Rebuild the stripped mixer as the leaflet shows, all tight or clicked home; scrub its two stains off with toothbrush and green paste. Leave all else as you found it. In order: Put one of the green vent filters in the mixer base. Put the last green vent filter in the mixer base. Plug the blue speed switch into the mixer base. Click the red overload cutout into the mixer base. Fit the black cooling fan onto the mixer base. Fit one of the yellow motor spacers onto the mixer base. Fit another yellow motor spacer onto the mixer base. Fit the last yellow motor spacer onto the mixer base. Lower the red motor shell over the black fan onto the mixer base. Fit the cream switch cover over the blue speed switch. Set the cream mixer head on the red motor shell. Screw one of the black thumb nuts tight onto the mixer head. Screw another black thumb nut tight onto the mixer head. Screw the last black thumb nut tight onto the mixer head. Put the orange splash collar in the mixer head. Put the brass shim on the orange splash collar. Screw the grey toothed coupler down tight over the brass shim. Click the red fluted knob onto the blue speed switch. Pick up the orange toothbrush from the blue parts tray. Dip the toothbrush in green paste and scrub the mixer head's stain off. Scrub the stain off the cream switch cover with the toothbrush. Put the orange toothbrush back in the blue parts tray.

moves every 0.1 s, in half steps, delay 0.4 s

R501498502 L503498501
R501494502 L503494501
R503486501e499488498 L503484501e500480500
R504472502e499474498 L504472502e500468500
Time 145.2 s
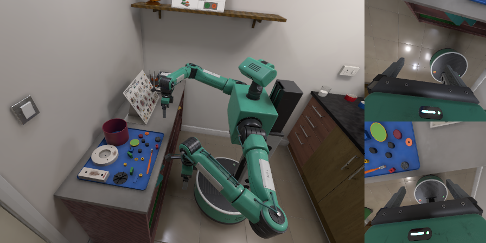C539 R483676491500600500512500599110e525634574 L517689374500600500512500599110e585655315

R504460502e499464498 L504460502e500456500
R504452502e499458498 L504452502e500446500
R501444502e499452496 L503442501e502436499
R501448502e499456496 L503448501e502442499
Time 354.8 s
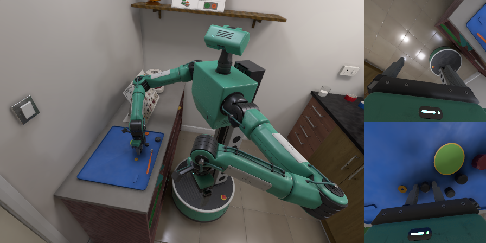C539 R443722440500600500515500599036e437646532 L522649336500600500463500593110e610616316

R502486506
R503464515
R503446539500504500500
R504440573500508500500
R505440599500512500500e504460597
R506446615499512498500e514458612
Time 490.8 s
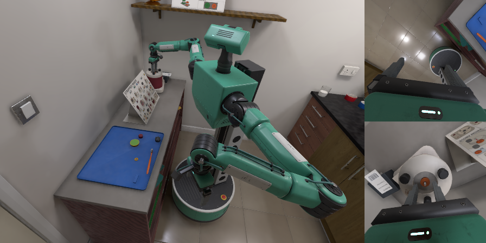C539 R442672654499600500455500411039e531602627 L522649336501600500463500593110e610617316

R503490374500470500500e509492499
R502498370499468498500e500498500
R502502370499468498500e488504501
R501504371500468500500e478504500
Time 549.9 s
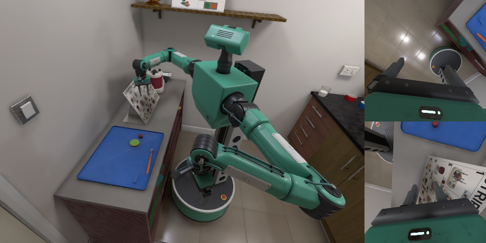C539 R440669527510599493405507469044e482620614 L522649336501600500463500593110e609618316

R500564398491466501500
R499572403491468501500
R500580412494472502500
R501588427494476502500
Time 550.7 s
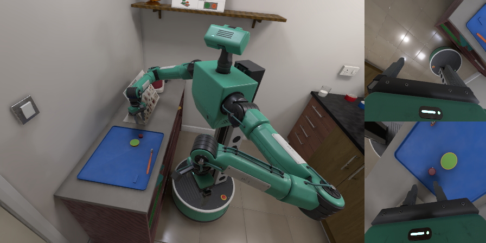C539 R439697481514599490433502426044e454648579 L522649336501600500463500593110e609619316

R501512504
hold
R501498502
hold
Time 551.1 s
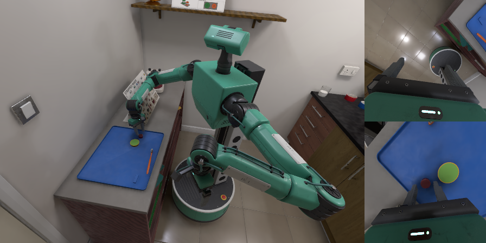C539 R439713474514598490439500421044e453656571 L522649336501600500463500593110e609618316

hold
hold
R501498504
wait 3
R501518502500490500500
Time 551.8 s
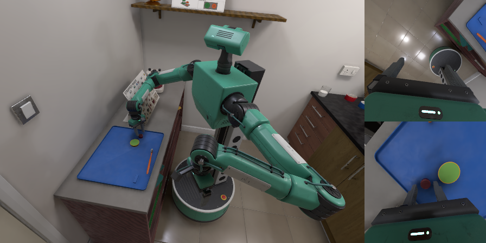C539 R439714474514598489438500421044e453657571 L522649336501600500463500593110e609618316

R502536499500482500500
R502536499500486500500
R501522502
R501510504
hold
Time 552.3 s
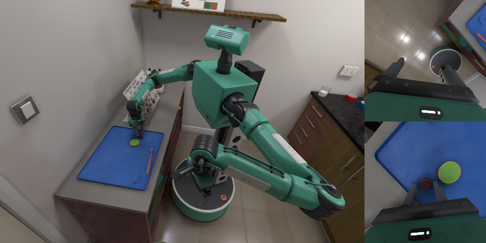C539 R439715475514598490441500419044e453657571 L522649336501600500463500593110e609618316

hold
hold
R501498502500500500460
R501498502500500500460
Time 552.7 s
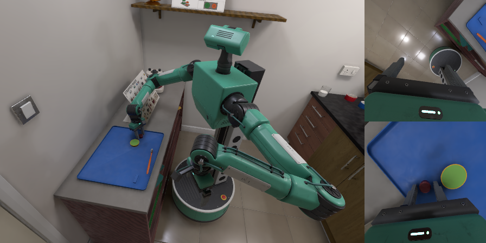C539 R439721474515598491446500416044e454659570 L522649336501600500463500593110e609618316

R501498502499500498469
hold
R501500502
hold
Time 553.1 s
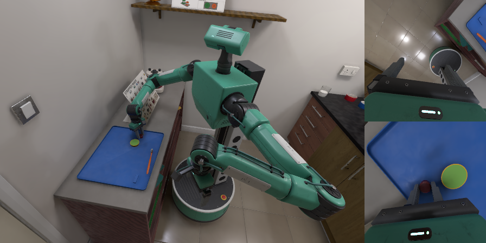C539 R439721475515598491446500416031e454659570 L522649336501600500463500593110e609618316

R501482502
R501454502
R500424507501502502500
R504402517501504502500
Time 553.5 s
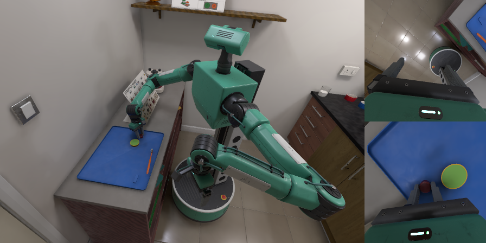C539 R439721475515598490446500416031e454659570 L522649336501600500463500593110e609618316

R504394538500510500500
R504400565503516501500
R507412588503522501500
R508424604503526501500
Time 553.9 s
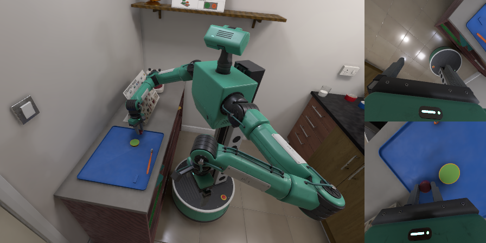C539 R439709475514599491445500417031e452656571 L522649336501600500463500593110e609618316

R508436611504528499500e555436593
R509446615504530499500e565430591
R510452617504530502500e579424594
R510458620504532502500
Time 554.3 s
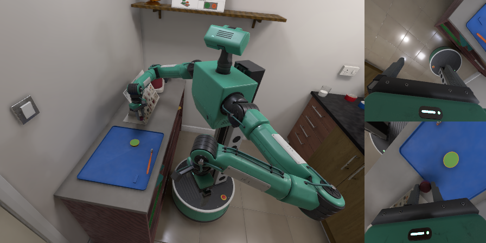C539 R440688490512599490434500425031e455645584 L522649336501600500463500593110e609618316

R509462622503532501500
R509466622503532501500
R511470621503532501500
R511472621503532501500
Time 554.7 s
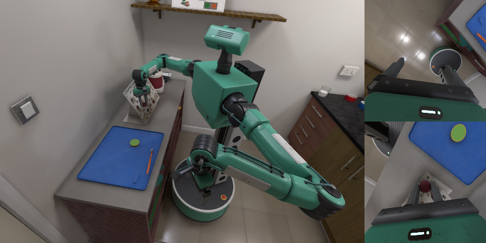C539 R441677515509599490419501442031e470630605 L522649336501600500463500593110e609618316

R510476624501532502500
R510478624501532502500
R509478625501534502500
R509482625503534501500
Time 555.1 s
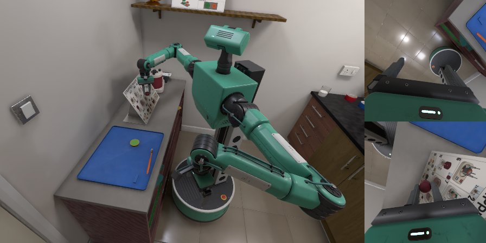C539 R443670542506599490407501464031e494612620 L522649336501600500463500593110e609618316

R509484625501532502500e579460499
R509486625502532503500e574472498
R510488624501534502500
R509490625501534502500
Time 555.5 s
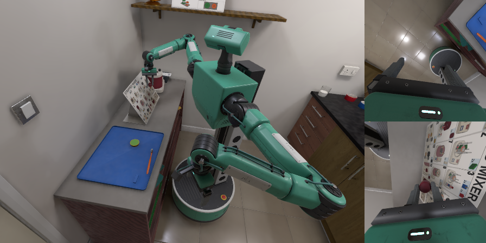C539 R445665570502599489401500488031e518595625 L522649336501600500463500593110e609618316

R509490625499532503500e540488494
R509492625499532503500e531496496
R509494625498534501500e520500498
R509496625498534501500e512502499
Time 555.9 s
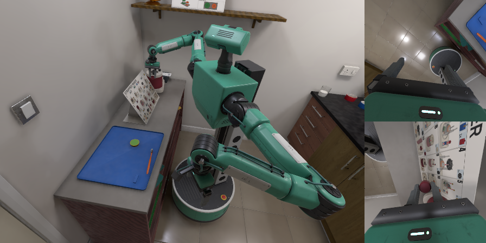C539 R447663597498599489401499513031e535587624 L522649336501600500463500593110e609618316

R509500625499534503500e504508502
R510502624499532503500
R510504624498532501500
R509508625498534501500
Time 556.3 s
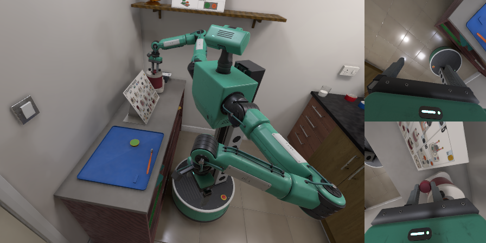C539 R448662621494599489406498535031e542586623 L522649336501600500463500593110e609618316

R509514625498534501500e468530510
R509520622497532502500
R507528612497530502500
R505534591498524501500
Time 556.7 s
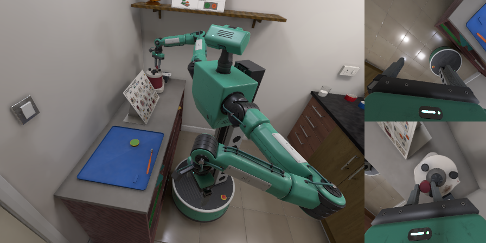C539 R450663652490599489420498559031e541588624 L522649336500600500463500593110e609618316

R505544560500516500500
R503556529
R500572507501504502500
R502592499e483538504
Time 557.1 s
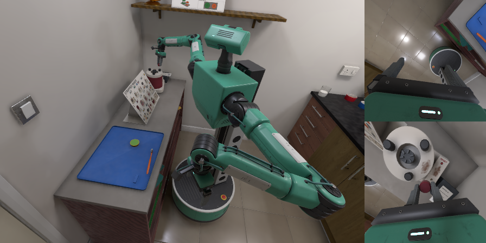C539 R452668678486598489436500577031e532595626 L522649336500600500463500593110e609618316

R503594498500500500500
R502580499
R502550499
R502518499
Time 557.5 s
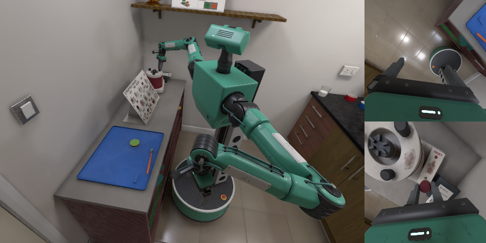C539 R452682684485598490441499580031e525601627 L522649336501600500463500593110e609618316

R503500498
R503496498
hold
hold
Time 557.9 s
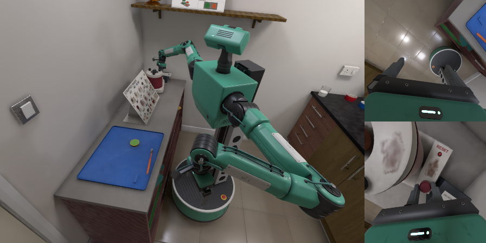C539 R452697684485598489440500580031e520608627 L522649336501600500463500593110e609618316

hold
R503498498
hold
R503496498
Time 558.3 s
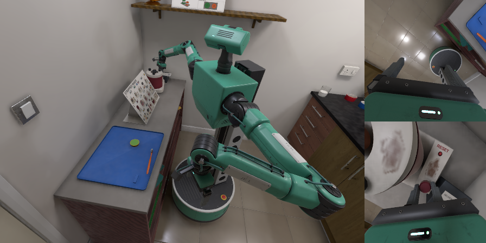C539 R452697684485598490440499580031e520608627 L522649336501600500463500593110e609618316

hold
hold
hold
R503502501
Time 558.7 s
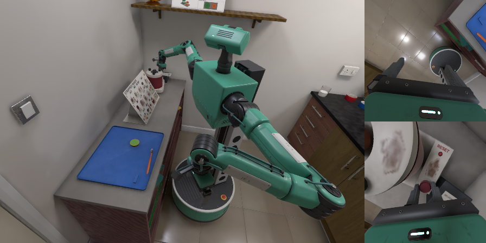C539 R452697683485598490440499580031e520608627 L522649336501600500463500593110e609618316

R504506499502502499500
R503508498
R504506499
R503506501
R503508501
R502508499
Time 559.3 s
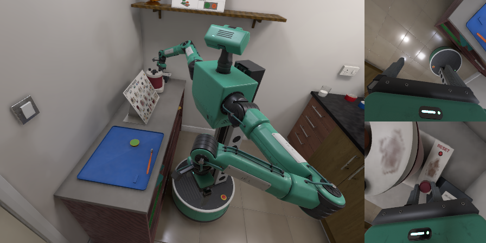C539 R452698683486598490441499580031e520608627 L522649336501600500463500593110e609618316

R503508501
R503506501
R502506499
R503504498
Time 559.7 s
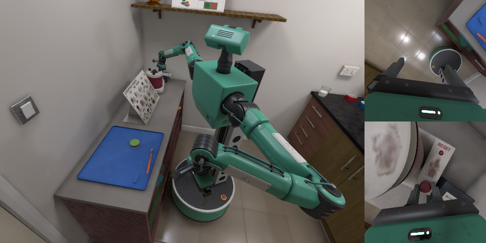C539 R452700683486598490441499581031e519609627 L522649336501600500463500593110e609618316

hold
hold
R503504501
R502510499
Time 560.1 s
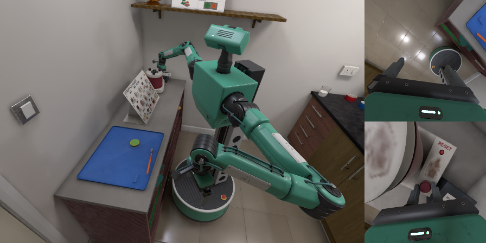C539 R452702684486599490441499581031e518609627 L522649336501600500463500593110e609618316

R502516499
R502520499
R502526499
R502528499
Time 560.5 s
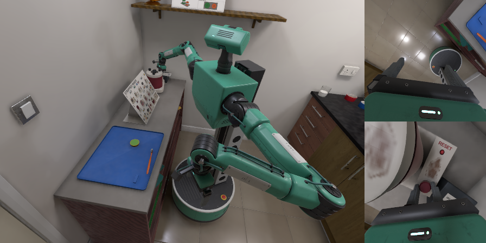C539 R452702683485598490441499581031e518609627 L522649336501600500463500593110e609618316

hold
R502528499
hold
hold
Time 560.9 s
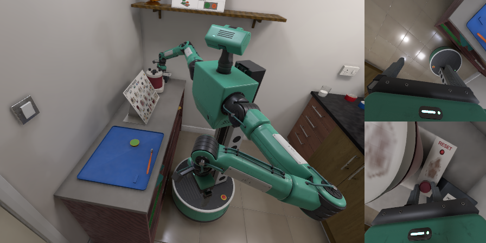C539 R452703683485598491441498581031e517610626 L522650335500600500463500593110e609618316

R502510499
R502494499
R503490498
hold
hold
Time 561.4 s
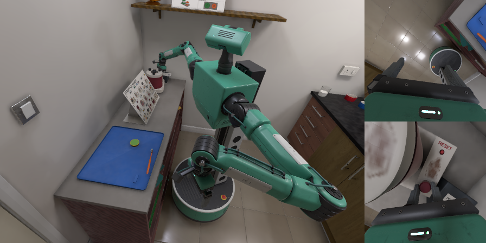C539 R452703683484598491441498581031e517610626 L522650335500600500463500593110e609618316

hold
R503496498
hold
hold
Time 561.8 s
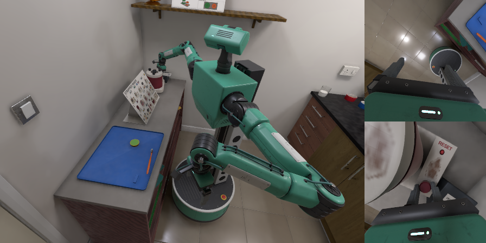C539 R452703683486599491441499581031e518609627 L522649337501600500463500593110e609618316

hold
R502496499500500500500
hold
hold
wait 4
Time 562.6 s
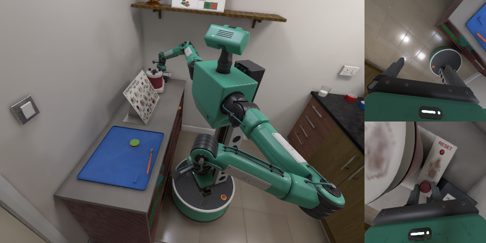C539 R452703683486599491441499581031e518609626 L522649336501600500463500593110e609618316

hold
hold
R502496499500500500510
hold
hold
R504498499
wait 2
R502484499
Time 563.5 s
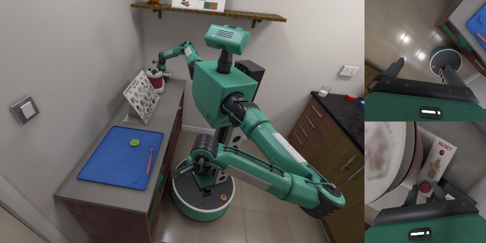C539 R452703683486599491441499581041e517609626 L522649336501600500463500593110e609618316

R502452499
R504420499
R504396499
R503388498e533464499
R501400497500498500500e523472499
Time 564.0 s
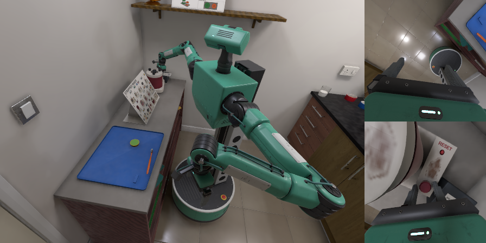C539 R452702683486599491441499581041e518609627 L522649336501600500463500593110e609618316

R501416487501488502500e525472497
R499434464502472503500e538472496
R499448435505452504500
R497460405511430505500
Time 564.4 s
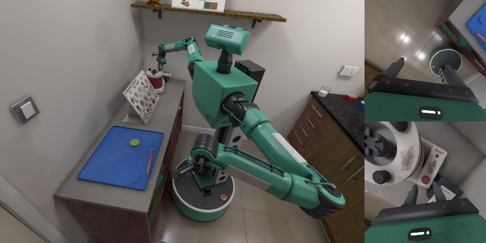C539 R452682683486599491441499581041e525601627 L522649336501600500463500593110e609618316

R497470386512416506500
R495478377512410506500e553486493
R494488375512406506500
R495494377512406506500
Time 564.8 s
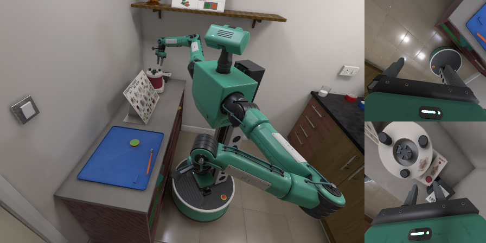C539 R452667676486599490426496567041e532594626 L522649336501600500463500593110e609618316

R495496377511406505500e522500497
R496498374511406505500e513508501
R495502377509406506500e504510502
R495504377509406506500e492510503
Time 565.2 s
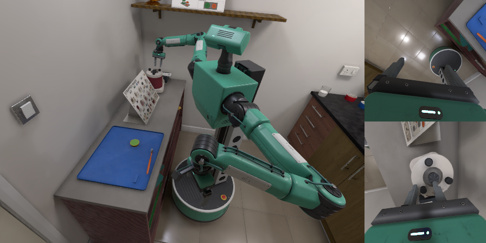C539 R450662650488599492401488506041e543590624 L522649336501600500463500593110e609618316

R495506377508406504500e482514505
R494504378508408504500e471518508
R494506378509408503500e462516509
R495508377509406503500e450518508
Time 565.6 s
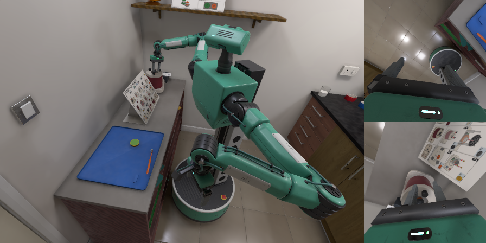C539 R449662623489599493422487439041e547590624 L522649336501600500463500593110e609618316

R495508377508406504500e442522508
R495508377508406504500e429526506
R496510381507410503500e416528502
R494510385507412503500e406536497
